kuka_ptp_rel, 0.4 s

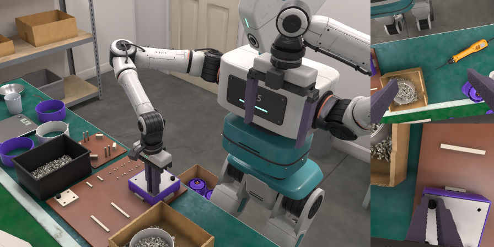R joints 103 45 -117 119 -90 70 70, 385 -187 70, -1 0 -100, 2 -100 0, 14. L joints 148 38 -100 100 -41 108 -115, 321 168 448, 0 0 -100, 0 100 0, 128. Torso joints 324. Base. Camera 997 519 928, -61 -57 -54, -69 72 3

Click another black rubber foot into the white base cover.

R: PTP_REL {A1 0.54, A2 0.38, A3 0.39, A4 0.46, A5 0.49, A6 0.58, A7 -0.04}
R: GRIP(0.5)
L: PTP_REL {A1 0.10, A2 0.04, A3 0.04, A4 0.09, A5 0.07, A6 0.01, A7 0.08}
